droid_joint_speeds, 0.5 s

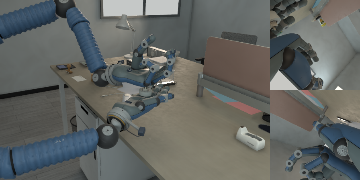R joints 55 -14 139 43 147 38 -113, 835 333 351, 17 49 86, 25 82 -51, 45, tips 92 165 119, 46 229 154, 8 244 162, -31 231 155. L joints 119 40 26 102 -49 70 160, 857 332 441, 48 -20 85, -82 24 52, 64, tips 27 -30 198, 42 -120 200, 11 -120 199, -18 -64 107. Torso joints 179. Camera 968 -557 625, -21 91 -37, 97 23 2

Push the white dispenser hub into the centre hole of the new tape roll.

[0.00, 0.00, 0.00, 0.00, 0.00, 0.00, 0.00, 0.70, 0.000, 0.000, 0.000, 0.000, 0.000, 0.000, 0.000, 0.000, 0.000, 0.000, 0.000, 0.000, -0.05, 0.00, 0.00, -0.02, -0.03, 0.03, 0.03, 0.59, 0.000, 0.000, 0.000, 0.000, 0.000, 0.000, 0.000, 0.000, 0.000, 0.000, 0.000, 0.000, 0.000]
